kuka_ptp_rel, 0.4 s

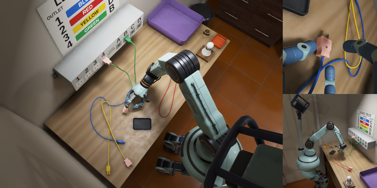R joints 36 39 111 67 61 -101, 420 -105 841, 33 68 -65, 90 -2 43, 47, tips 0 -32 146, 28 15 146, -27 16 146. Torso joints 242. Base. Camera 267 280 1978, 9 -38 -92, -94 -33 4

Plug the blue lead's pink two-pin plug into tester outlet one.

PTP_REL {A1 -1.55, A2 0.77, A3 -5.27, A4 -7.62, A5 1.61, A6 2.33}
GRIP(47.4)
